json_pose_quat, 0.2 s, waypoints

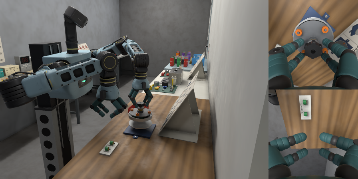R 360 -364 186, 0 0 -100, 99 -17 0, 22, tips 19 -19 109, 19 19 109, -19 19 109, -19 -19 109. L 450 -112 152, 0 0 -100, 88 48 0, 37, tips 19 27 131, 19 -27 131, -19 -28 131, -19 26 131. Base. Camera 570 -1043 517, -15 94 -30, 99 16 0
{"right": {"position": [0.360, -0.364, 0.186], "rotation": [0.001, 0.764, 0.645, 0.002], "gripper": 0.022, "thumb": [0.019, -0.019, 0.109], "index": [0.019, 0.019, 0.109], "middle": [-0.019, 0.019, 0.109], "ring": [-0.019, -0.019, 0.109]}, "left": {"position": [0.450, -0.112, 0.152], "rotation": [0.001, -0.510, -0.860, 0.001], "gripper": 0.037, "thumb": [0.019, 0.027, 0.131], "index": [0.019, -0.027, 0.131], "middle": [-0.019, -0.028, 0.131], "ring": [-0.019, 0.026, 0.131]}, "base": [0.000, 0.000, 0.000]}

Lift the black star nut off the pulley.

{"right": {"middle": [-0.019, 0.020, 0.109]}, "left": {"position": [0.450, -0.111, 0.152], "rotation": [0.001, -0.759, -0.651, 0.001], "index": [0.019, -0.026, 0.131], "middle": [-0.019, -0.027, 0.131]}}
